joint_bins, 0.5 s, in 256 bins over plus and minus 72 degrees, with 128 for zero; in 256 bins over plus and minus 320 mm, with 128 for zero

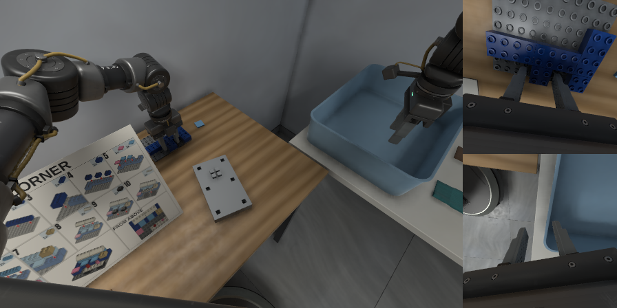R joints 118 40 -122 94 -75 20 -109, 550 -359 241, 0 0 -100, 93 -36 0, 42. L joints 86 22 -114 60 -66 10 -1, 628 283 32, -1 0 -100, 75 -67 0, 43. Torso joints 715. Base. Head 6 52. Camera 125 8 644, 61 6 -79, 10 -99 0

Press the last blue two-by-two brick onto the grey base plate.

128 128 128 128 128 128 128 96 140 127 130 159 122 125 129 99 128 128 128 128 128 128
